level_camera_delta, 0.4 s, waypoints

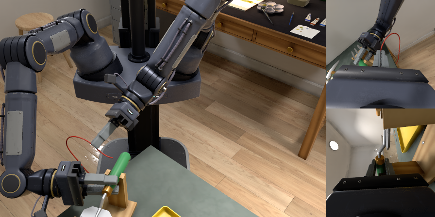R -112 627 490, 100 0 -3, 0 100 0, 26. L -164 598 600, -62 42 -67, -38 59 72, 2. Base. Camera 752, 0 63 78, 100 -1 0

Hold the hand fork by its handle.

R499501500500500500488 L500500500500500500498 B500500500
